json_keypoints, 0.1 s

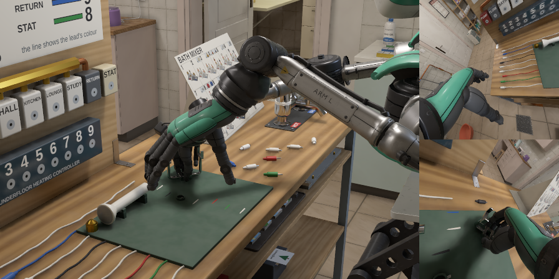R 620 27 22, 1 0 -100, 78 -62 1, 28, tips 16 27 123, 21 70 125, 4 72 125, -12 69 121, -28 70 110. L 312 494 273, 1 0 -100, -88 -47 -1, 96, tips 15 12 123, 21 -106 124, 4 -106 125, -13 -107 122, -28 -104 102. Base. Camera -101 1177 648, 45 -81 -36, -87 -49 0
{"right": {"points": [618.8, 27.1, 142.4, 600.6, 41.6, 22.2, 638.5, 11.6, 22.6], "thumb": [15.7, 27.4, 123.4], "index": [20.9, 69.9, 124.9], "middle": [3.9, 71.6, 124.6], "ring": [-12.0, 68.6, 121.4], "little": [-27.7, 70.5, 109.5]}, "left": {"points": [310.9, 493.8, 393.3, 260.9, 466.2, 272.8, 363.0, 521.3, 273.7], "thumb": [15.0, 12.0, 123.1], "index": [21.1, -105.7, 124.2], "middle": [4.0, -106.2, 125.3], "ring": [-12.5, -106.9, 121.5], "little": [-28.1, -104.4, 102.2]}, "base": [0.0, 0.0, 0.000]}

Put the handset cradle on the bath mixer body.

{"right": {"points": [618.7, 27.2, 142.5, 607.3, 36.3, 22.4, 631.7, 17.0, 22.7], "thumb": [15.9, 39.0, 120.3], "index": [21.0, 62.4, 123.1], "middle": [3.9, 67.5, 123.8], "ring": [-12.0, 66.8, 121.4], "little": [-27.6, 69.2, 109.5]}, "left": {"points": [310.8, 493.7, 393.4, 260.8, 466.1, 272.9, 362.9, 521.2, 273.9]}, "base": [0.0, 0.1, 0.000]}
